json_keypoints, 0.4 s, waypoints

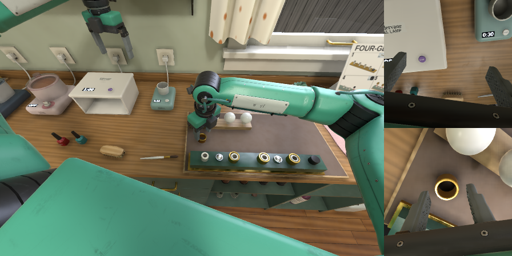R 447 91 918, 1 0 -100, 86 -52 1, 50. L 556 468 1119, 0 0 -100, 0 -100 0, 110. Base. Camera 126 26 1368, 58 20 -79, 32 -95 0
{"right": {"points": [445.6, 91.2, 1038.1, 416.8, 108.9, 917.8, 476.3, 72.9, 918.4]}, "left": {"points": [555.9, 468.1, 1239.2, 555.6, 403.0, 1119.3, 555.7, 533.0, 1119.1]}, "base": [0.0, 0.0, 0.000]}

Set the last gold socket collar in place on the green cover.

{"right": {"points": [444.0, 92.5, 1010.2, 415.4, 110.3, 889.9, 475.0, 74.3, 890.5]}, "left": {"points": [555.8, 468.4, 1239.1, 555.5, 403.3, 1119.1, 555.5, 533.3, 1119.0]}, "base": [0.1, 0.0, 0.000]}
